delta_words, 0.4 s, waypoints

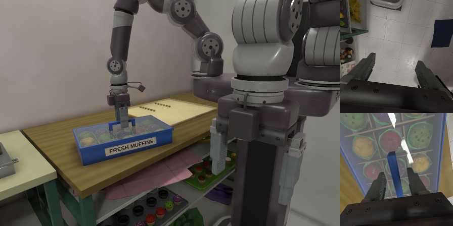R -194 266 781, 1 100 -1, 50 -1 -86, 50. L 118 186 277, 0 100 0, 72 0 -70, 94. Base. Camera 358, 0 28 96, 100 2 0

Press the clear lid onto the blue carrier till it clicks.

R left 1 up 64 tipaway 0 L right 0 tipaway 0 B500500500
